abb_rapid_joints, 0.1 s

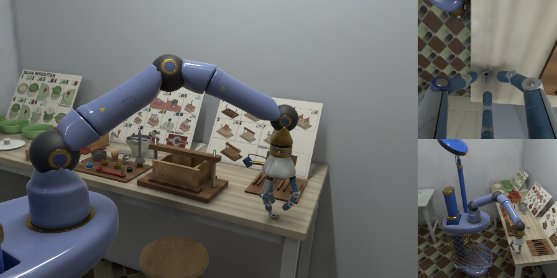R joints 25 52 -36 72 31 65 -47, 464 -409 897, 0 -1 -100, 96 -28 0, 39, tips 0 -28 146, 24 14 146, -24 14 147. Torso joints 511. Base. Camera -423 -722 1363, 81 50 -29, 53 -84 4
MoveAbsJ [25.4,52.3,-36.0,71.5,30.7,65.2,-47.1], vmax, fine, tool0;
g_MoveTo 39.1;
Set_thumb [0.0,-27.7,146.4];
Set_index [23.8,13.7,146.2];
Set_middle [-23.8,14.0,146.5];
Set_torso [511.1];
Set_base [0.0,0.0,0.0];

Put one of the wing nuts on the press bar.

MoveAbsJ [25.4,52.6,-35.7,72.1,30.9,64.3,-47.3], vmax, fine, tool0;
g_MoveTo 37.9;
Set_thumb [0.0,-26.7,146.3];
Set_index [22.8,13.7,146.2];
Set_middle [-22.8,13.0,146.5];
